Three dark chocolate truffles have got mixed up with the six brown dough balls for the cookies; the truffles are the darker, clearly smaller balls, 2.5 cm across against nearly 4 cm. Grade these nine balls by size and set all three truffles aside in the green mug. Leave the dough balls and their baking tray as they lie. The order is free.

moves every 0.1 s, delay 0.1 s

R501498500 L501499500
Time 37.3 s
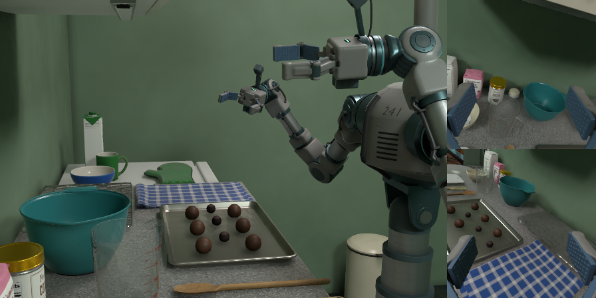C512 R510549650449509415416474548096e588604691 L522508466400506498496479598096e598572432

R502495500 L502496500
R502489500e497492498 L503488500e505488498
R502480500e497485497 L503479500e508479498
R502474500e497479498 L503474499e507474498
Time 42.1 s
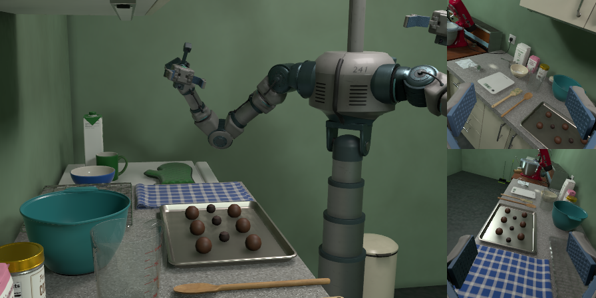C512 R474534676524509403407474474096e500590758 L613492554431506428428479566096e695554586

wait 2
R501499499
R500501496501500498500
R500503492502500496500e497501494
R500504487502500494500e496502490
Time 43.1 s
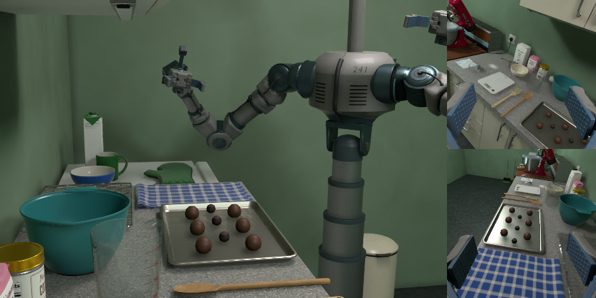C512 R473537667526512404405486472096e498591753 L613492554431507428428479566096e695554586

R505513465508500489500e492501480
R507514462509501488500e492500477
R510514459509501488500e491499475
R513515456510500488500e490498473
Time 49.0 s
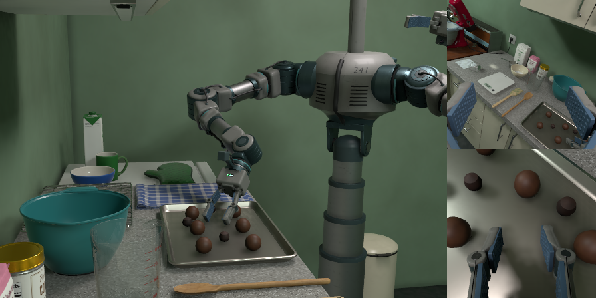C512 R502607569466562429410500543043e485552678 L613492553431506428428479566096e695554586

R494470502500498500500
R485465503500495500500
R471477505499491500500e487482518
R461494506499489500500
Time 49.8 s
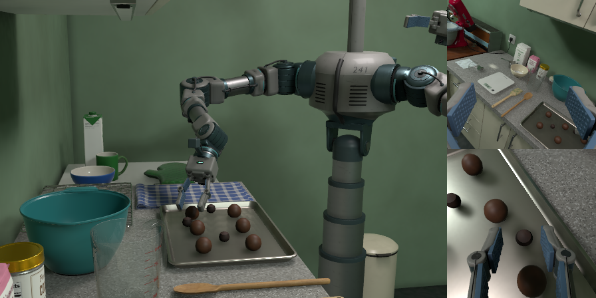C512 R485601568480562424403500526043e478544687 L613492554431507428428479566096e695554586

R499513495
R499510498
R500505499
R500501501
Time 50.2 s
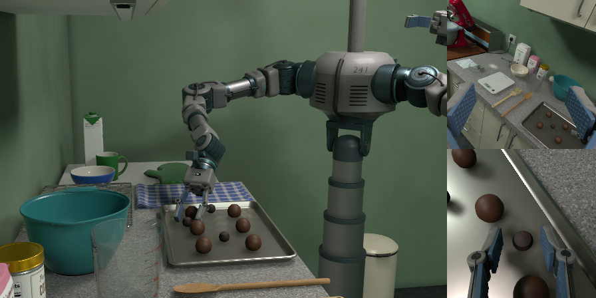C512 R484607565480562424403500526043e480549684 L613492553431507428428479566096e695554586

hold
hold
R500498502500500500476
hold
hold
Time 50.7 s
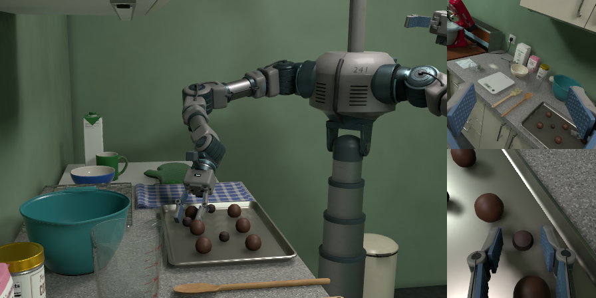C512 R484607565480562424403500526043e481549684 L613492553431506428428479566096e695554586

hold
hold
hold
R500497501
R500489501e500492497
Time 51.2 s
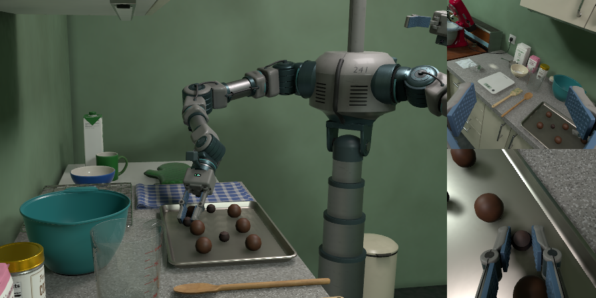C512 R484607565480562424403500526023e481549684 L613492553431506428428479566096e695554586

R500479502e498485500
R497467509e493480509
R493460518500501500500e489478518
R486464531500504500500e487480526
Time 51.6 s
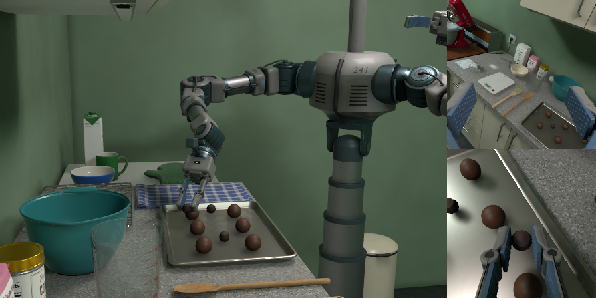C512 R483597568479561424403500526023e479543686 L613492553431506428428479566096e695554586

R481473541500506500500e486486535
R478482547500508499500e487492539
R477490549500510500500e489495540
R477492549500511500500
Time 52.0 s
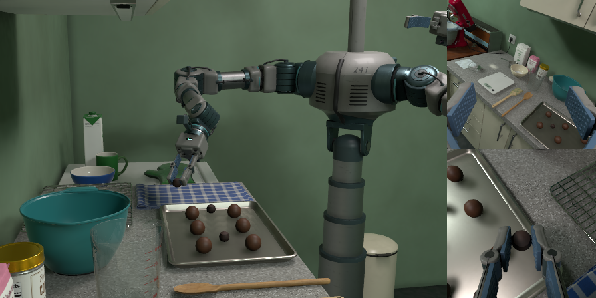C512 R475586585472561426406500535023e472537701 L613492554431506428428479567096e695554586

R477496550501513500500
R476496550500514500500
R476499551500514500500
R477500551501514500500e500498537
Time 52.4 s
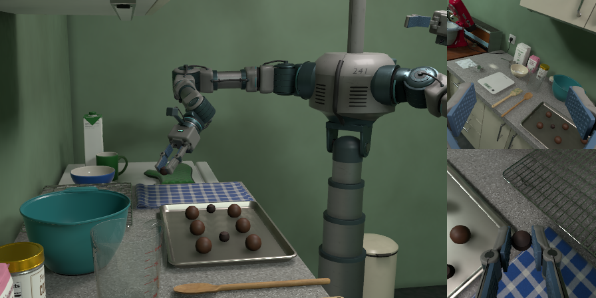C512 R464585606459561432415500552023e470537719 L613492554431506428428479566096e695554586

R477500550501514500500e502497534
R476499550500514500500e504500535
R476500551500513500500e506502535
R477500551500513500500e507500534
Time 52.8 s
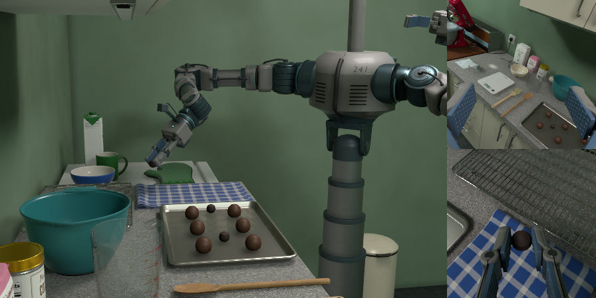C512 R453585627446561442427500569023e470536736 L613492554431506428428479567096e695554586

R477500551501514500500
R478500550501514500500
R478499550500514500500
R478499550500514501500
